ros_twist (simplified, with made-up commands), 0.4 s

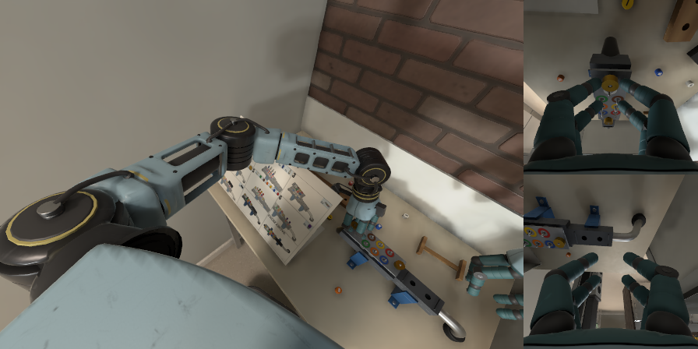R 377 -342 1052, -33 10 -94, -28 -96 0, 33, tips 19 -24 131, 19 25 131, -19 24 131, -19 -24 131. L 438 -110 973, -11 -33 -94, 94 -33 0, 23, tips 18 20 131, 19 -19 131, -19 -19 131, -19 18 131. Base. Camera 118 35 1497, 52 31 -80, 50 -86 0

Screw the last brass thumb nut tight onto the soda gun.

right_twist: {linear: {x: 0.000, y: 0.000, z: 0.000}, angular: {x: 0.00, y: 0.00, z: 0.00}}
right_gripper: {position: 0.033}
right_thumb: {thumb_x: 0.000, thumb_y: 0.000, thumb_z: 0.000}
right_index: {index_x: 0.000, index_y: 0.000, index_z: 0.000}
right_middle: {middle_x: 0.000, middle_y: 0.000, middle_z: 0.000}
right_ring: {ring_x: 0.000, ring_y: 0.000, ring_z: 0.000}
left_twist: {linear: {x: -0.007, y: 0.004, z: 0.001}, angular: {x: 0.00, y: 0.00, z: -0.53}}
left_gripper: {position: 0.004}
left_thumb: {thumb_x: 0.000, thumb_y: -0.007, thumb_z: -0.003}
left_index: {index_x: 0.000, index_y: 0.015, index_z: -0.007}
left_middle: {middle_x: 0.000, middle_y: 0.016, middle_z: -0.006}
left_ring: {ring_x: 0.000, ring_y: -0.016, ring_z: -0.006}
cmd_vel: {linear: {x: 0.000, y: 0.000}, angular: {z: 0.000}}
